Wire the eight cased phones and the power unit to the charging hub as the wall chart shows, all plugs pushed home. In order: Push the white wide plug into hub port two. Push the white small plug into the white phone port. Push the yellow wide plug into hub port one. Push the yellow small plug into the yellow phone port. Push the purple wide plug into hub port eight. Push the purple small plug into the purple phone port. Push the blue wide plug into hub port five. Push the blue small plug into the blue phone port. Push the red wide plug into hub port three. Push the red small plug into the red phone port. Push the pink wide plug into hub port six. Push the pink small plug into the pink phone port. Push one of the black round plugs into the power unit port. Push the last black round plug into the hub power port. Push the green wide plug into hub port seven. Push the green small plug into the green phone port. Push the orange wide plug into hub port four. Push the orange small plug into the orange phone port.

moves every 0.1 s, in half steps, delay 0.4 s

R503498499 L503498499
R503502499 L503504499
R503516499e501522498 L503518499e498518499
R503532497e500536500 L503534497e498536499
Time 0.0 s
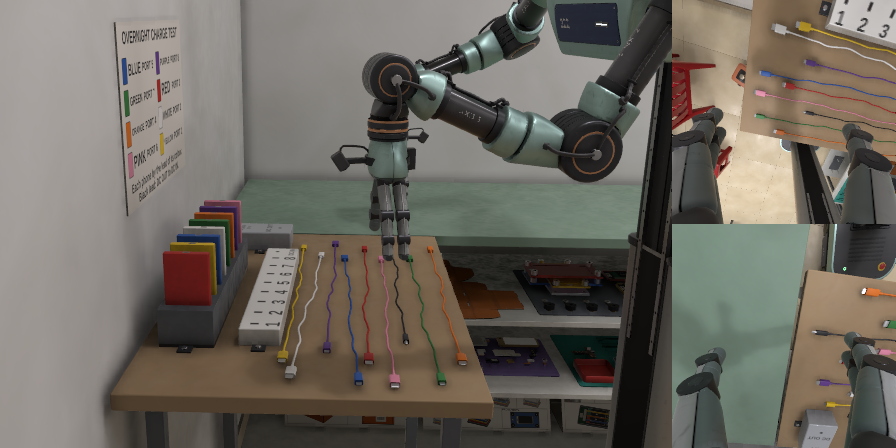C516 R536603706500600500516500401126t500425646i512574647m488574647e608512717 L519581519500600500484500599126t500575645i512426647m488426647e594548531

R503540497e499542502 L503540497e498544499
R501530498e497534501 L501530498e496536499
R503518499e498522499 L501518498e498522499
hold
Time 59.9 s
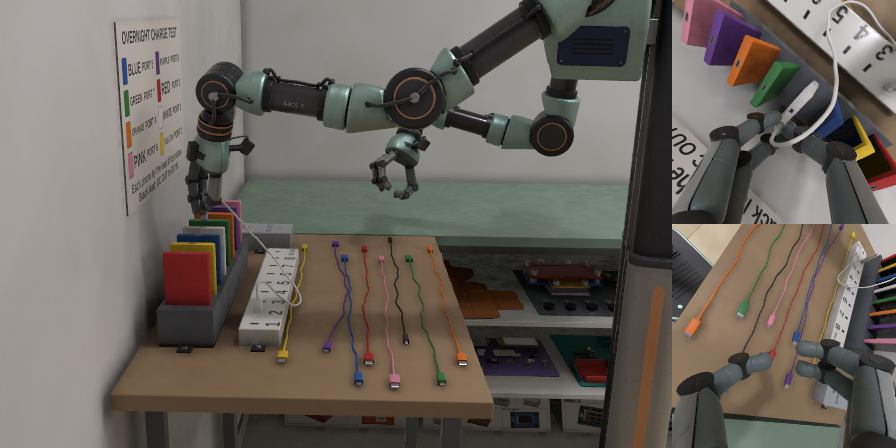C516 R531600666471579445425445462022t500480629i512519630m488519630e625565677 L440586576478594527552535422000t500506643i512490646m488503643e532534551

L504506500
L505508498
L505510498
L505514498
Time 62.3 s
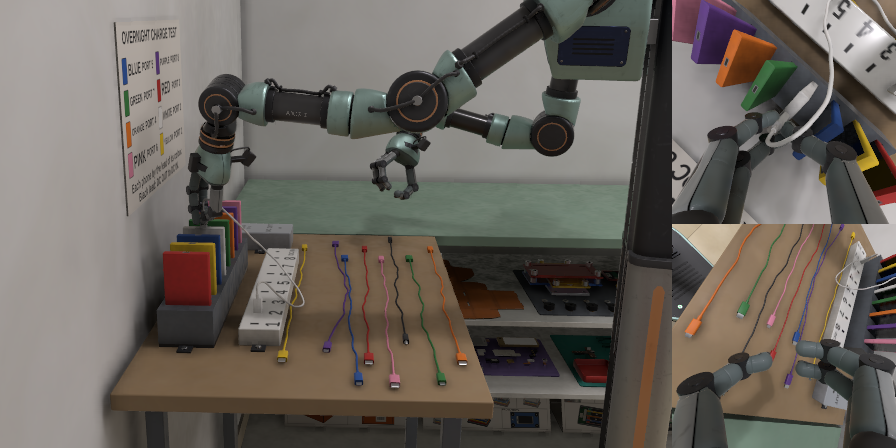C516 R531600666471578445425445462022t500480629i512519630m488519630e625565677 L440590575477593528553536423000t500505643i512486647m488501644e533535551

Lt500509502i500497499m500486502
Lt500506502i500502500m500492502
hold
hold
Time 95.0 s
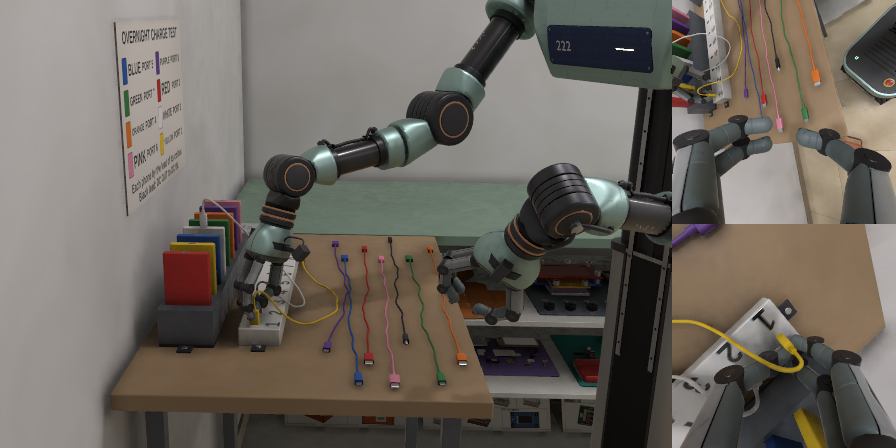C516 R466621542475594475443465425000t500499641i512514647m488497643e548547594 L547601499461578548580555476022t500520629i512481630m488481631e641565505

Rt500484503i500503499m500519503
Rt500482503i500505499m500519503
Rm500515503
Rt500494501i500503500
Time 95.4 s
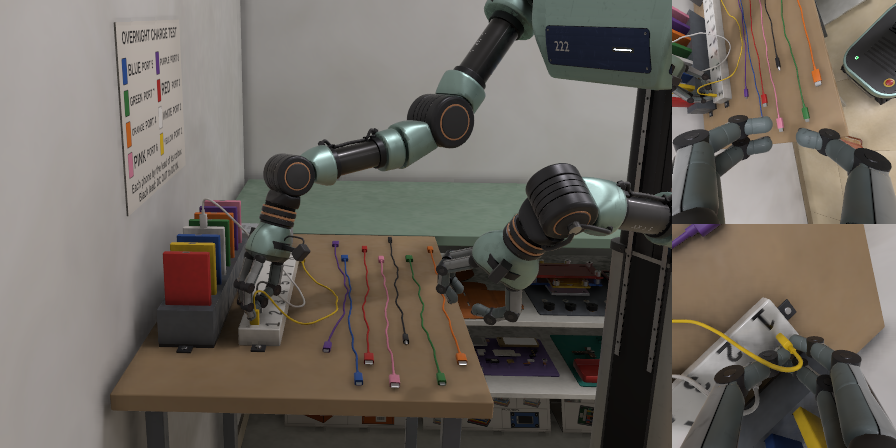C516 R466621542475594475443465425000t500498642i512514647m488497643e549548594 L547601499461578548580555476022t500520629i512481630m488481631e641565505

hold
Rt500498501i500500501
R502498501
Ri500499500
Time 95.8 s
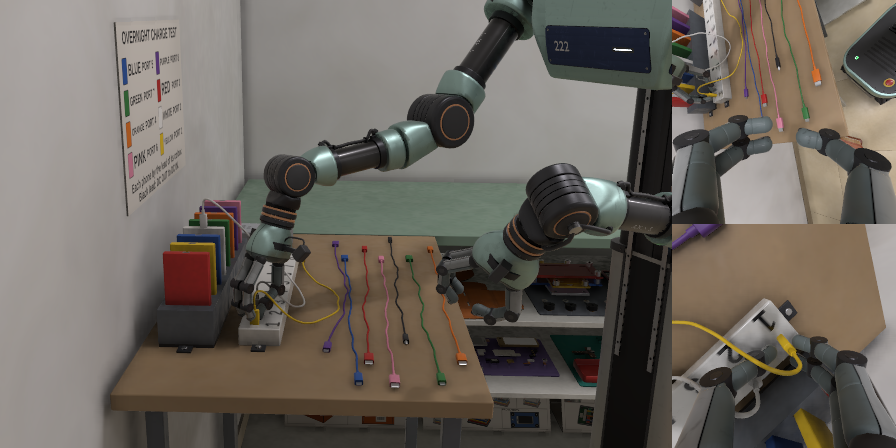C516 R466622542475594475443466425017t500483645i512517646m488516646e549548594 L547601499461578548580555476022t500520629i512481630m488481631e642565505

Rt500498501
hold
R502498501
Rt500498501
R505500504
R509498510501500498500t500498501
R512478513
R513454511t500498501
R521442506498502499500t500501500
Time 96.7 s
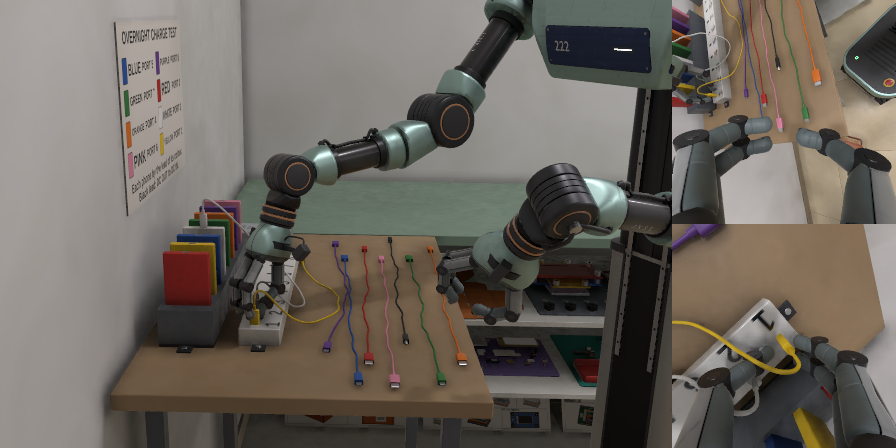C516 R466621542475594476443466425020t500481645i512518647m488518647e549548594 L547601499461578548580555476022t500520629i512481630m488481631e642565505

R533442498495504496500
R551446485493508491500t500501499
R565452476493512484500
R570464486496516483500
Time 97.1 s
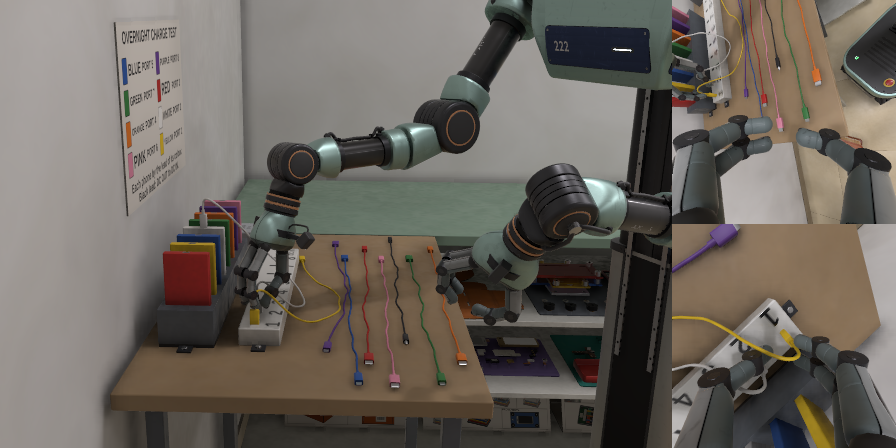C516 R469615544476594476443466425022t500479646i512519647m488518647e552551596 L547601499461578548580555476022t500520629i512481630m488481631e642565505

R564476508498522484500
R551488535499528487500
R542496557502532488500
R537502570504534489500
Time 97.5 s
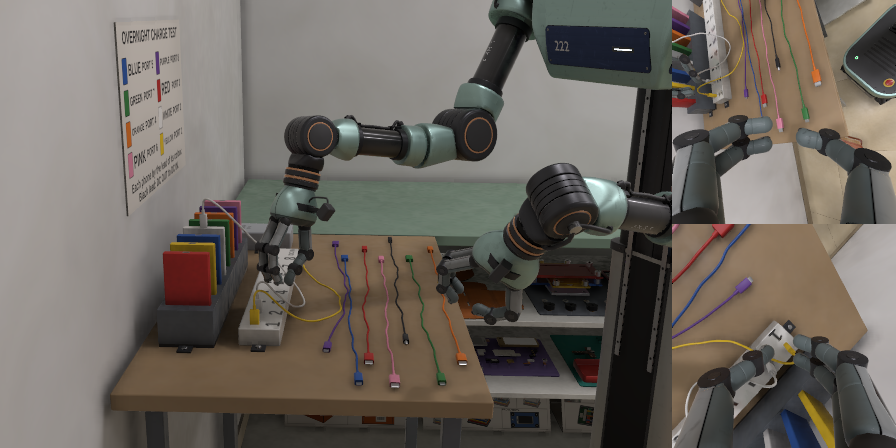C516 R480604541482595473435468431020t500481645i512518647m488518647e560554595 L547601499461578548580555476022t500520629i512481630m488481631e642565505

R536504572506534490500
R535504569506534490500
R536502568506534490500
R536502568506534490500
